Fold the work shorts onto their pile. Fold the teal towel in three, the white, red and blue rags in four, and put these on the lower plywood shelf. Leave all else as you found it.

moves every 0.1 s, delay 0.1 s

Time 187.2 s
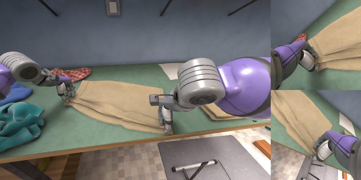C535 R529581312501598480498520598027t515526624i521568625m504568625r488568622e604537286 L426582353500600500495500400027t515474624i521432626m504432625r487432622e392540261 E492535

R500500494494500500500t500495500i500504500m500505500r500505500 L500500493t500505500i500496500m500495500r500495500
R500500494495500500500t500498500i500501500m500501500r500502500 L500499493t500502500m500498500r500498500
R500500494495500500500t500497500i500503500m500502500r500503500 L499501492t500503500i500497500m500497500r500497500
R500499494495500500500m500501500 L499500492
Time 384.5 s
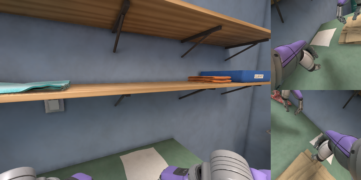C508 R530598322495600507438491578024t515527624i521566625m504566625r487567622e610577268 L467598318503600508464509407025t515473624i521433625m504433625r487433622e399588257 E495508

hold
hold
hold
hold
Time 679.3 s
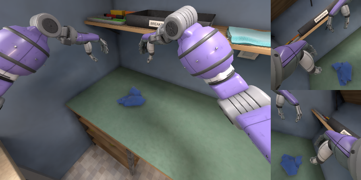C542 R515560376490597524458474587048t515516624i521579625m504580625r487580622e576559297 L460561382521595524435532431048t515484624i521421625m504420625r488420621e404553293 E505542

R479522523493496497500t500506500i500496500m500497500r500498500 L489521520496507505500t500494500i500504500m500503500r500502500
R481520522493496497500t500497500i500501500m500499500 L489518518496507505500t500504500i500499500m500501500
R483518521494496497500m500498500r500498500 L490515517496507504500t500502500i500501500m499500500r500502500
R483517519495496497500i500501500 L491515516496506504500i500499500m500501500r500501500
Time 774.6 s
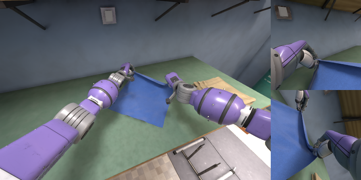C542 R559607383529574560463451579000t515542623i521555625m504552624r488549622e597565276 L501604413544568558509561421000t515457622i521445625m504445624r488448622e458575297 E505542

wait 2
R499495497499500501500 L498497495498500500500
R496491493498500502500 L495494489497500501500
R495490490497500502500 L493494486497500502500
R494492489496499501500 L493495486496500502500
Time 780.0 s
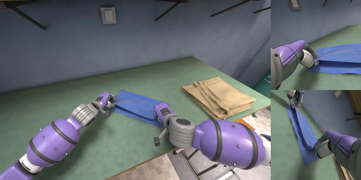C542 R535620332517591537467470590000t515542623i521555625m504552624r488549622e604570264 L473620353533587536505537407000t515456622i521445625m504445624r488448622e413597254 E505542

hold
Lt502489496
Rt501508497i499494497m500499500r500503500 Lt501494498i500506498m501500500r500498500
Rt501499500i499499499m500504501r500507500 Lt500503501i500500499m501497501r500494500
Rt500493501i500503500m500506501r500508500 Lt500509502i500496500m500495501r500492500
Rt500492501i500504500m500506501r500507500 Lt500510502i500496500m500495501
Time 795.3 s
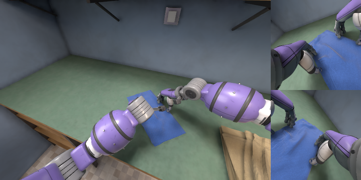C542 R544621350495600497453500588057t515511624i521582625m504584625r487584622e603558273 L509622335510599504526502404056t515488624i521417625m504416625r487416622e450601271 E505542

R500502500
hold
hold
hold
R500502500 L500501500
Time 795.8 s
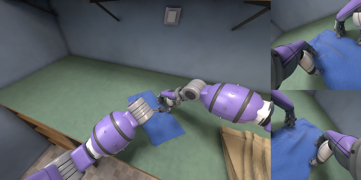C542 R544622350495600498453500588058t515510624i521583625m504584625r487584622e603559273 L509623335510599504526502404058t515489624i521417625m504416625r487416622e450601271 E505542

R500503500 L500503500
R499504500 L500504500
R500504500 L501504500
R500505499500500500500
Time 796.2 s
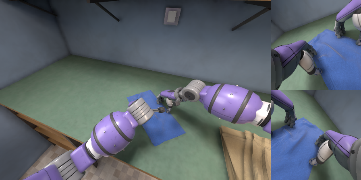C542 R544623351495600498453499588058t515510624i521583625m504583625r487584622e603559273 L509623336510599505526502404058t515490624i521417625m504417625r487416622e450601271 E505542

hold
Rm501501501
hold
R500504500 Lm501500501
Lt501500501
hold
R500504499t500501500
hold
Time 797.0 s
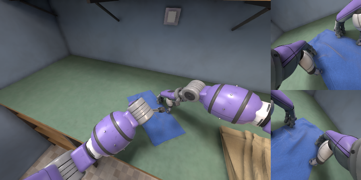C542 R544623351495600498453499588058t515510624i521583625m504583625r487584622e603559273 L509623336510599505526502404058t515489625i521417625m504417625r487416622e450601271 E505542

hold
Rm500502501 Lt501501500
L500504500499500500500m500499500
hold
Rt500502500 L501504500499500500500
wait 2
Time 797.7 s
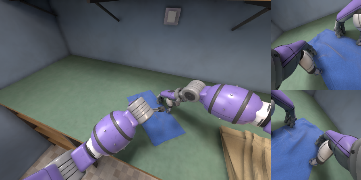C542 R544623351495600498453499588058t515510624i521583625m504583625r487584622e603559273 L509623336510599504526501404058t515489625i521417625m504417625r487416622e451601271 E505542

hold
L500503499m500499501
Rm501502501
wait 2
Lt501501499m499500501
Rt500504500i500498500m500499500r500495500 L500504500t500498499i500502500m500501500r500505500
Rt500512499i500493500m500497500r500493500 Lt500489499i500506500m500503500r500506500
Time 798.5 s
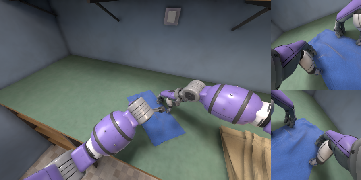C542 R544623351495600499453499588058t515510624i521583625m504583625r487583622e603559273 L509623336510599504526501404058t516489624i521417625m504416625r487417622e450601271 E505542

Rt501520497i500489499m500494499 Lt501481498i500511499m500506499r500506500
Rt501522497i500489499m500493499r500496500 Lt501479497i500512498m500508499r500504500
R500505499t501517497i500490499m500491499r500495500 Lt501484497i500511498m500510499r500505500
Rt500507499m500491500r500493500 L501504499t500492499m500509500r500507500
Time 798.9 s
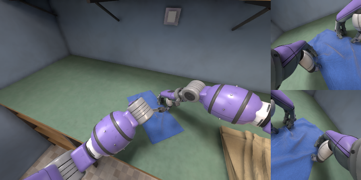C542 R544623351495600499453499588028t516532622i521570624m504579624r487576622e603559273 L509623336510599504526501404028t516468622i521430624m504422624r487424622e450601271 E505542

Rt500501500m500492500r500493500 Lt499499500i500504500m500508500r500507500
Rt499497501r500494500 Lt499503501i500501501r500506500
Rt500496501i500500501 Lt499504501i500499501r500503500
Rt499493502i500503501m500497501r500501500 Lt499507502i500497501m500503501r500499500
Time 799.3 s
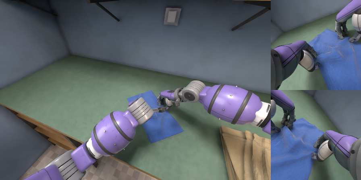C542 R543623351495600499453499588024t516531622i521567624m504574624r487568622e603559273 L509623336510599504527502404024t516469622i521433624m504426624r487431622e451601271 E505542

R501505498t499491502i500504501r500503500 Lt499509502i500495501r500497500
R501505499499500500500t499492502i500505501m500496501 Li500495501m499504501
Rt500500501i500499500m500500501r500497500 L501505499t500500501i500500501m500500501r500502499
R502506498t501509499i500493499m500498500 L501505499499500500500t501490498i500506499m500502499
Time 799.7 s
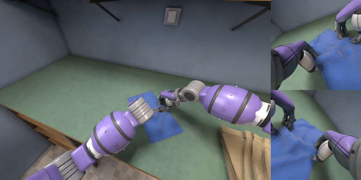C542 R543623351494600499453498588031t515526624i521571625m504573625r487571622e603559273 L509623336510599504527502404033t515475624i521429625m504426625r487429622e451601271 E505542

Rt501517496i500488498m500496499 Lt502482496i500510498m500504499r500503500
R502505498t501518495i499489498m500494499r500498500 L501504499t502481495i500510498m500506499r500502500
Rt501513496i499492498m500493499r500497500 Li499507498
Rt500505499r500497500 Lt500493498i499505499m500506500r500503500
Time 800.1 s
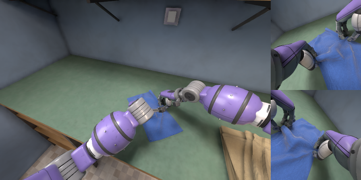C542 R544623351494600499452498588008t516542620i520560624m504570624r487566622e603559273 L509623336509599504527502404009t517457620i521439623m504429624r487433621e451601271 E505542

Rt500500501i500498500r500497500 Lt500497500m500505500r500503500
R501504499t500496501i500499500r500497500 Lt500500501i500502500r500503500
Rt499494502i501500501m500498501 Lt500503502i500501501r500503500
Rt499494502r500498500 Lt499505502i501500501m500502501r500503500
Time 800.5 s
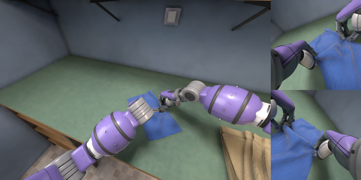C542 R544623351494600499453498588009t516540621i520560624m504569624r487563622e603560273 L509623336509599504527502404007t516457621i520440624m504431624r487436621e451601271 E505542

R501504499500500500500t499495502i500502501m500499501 Lt499506502i501499501
Lr500502500
Rt500497501r500499500 Lt499512502i500492501r500494500
Rt500496501 Li500491501m500502501
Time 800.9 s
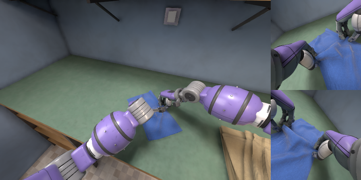C542 R544623351494600500452497588013t515536623i521561625m504568624r487561622e603560273 L509623336509599504527502404015t515465623i521438625m504431625r487437622e451601271 E505542

Li500491501
Lt500506501i500494501m500503501
Rt500496501 Lt500505501
Ri500502500
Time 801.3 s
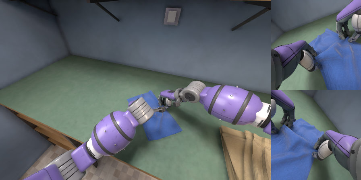C542 R544623351494600500453497588014t515536623i520561625m504568624r487561622e603560273 L509623336509599505527502404027t515473624i521430626m504432625r487432621e451601271 E505542

R501504498499500499500
Lt500503500i500501500
Lm499503500
Li500502499
hold
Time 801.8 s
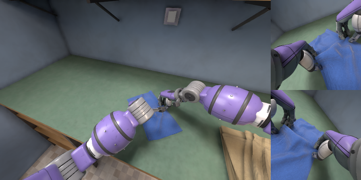C542 R544623351494600500452498588015t516535623i521562625m504569625r487561622e603560273 L509623336510599505527502404029t515475624i521430626m504432626r487432621e451601271 E505542

Lt501501500i500502500
hold
Lt501500500
L500503498m500502500
L500502498
Lt500499500m501502500
Lt500498500
L501502499
hold
R500500500500500500500 L500500500500500500500
Lm500501499
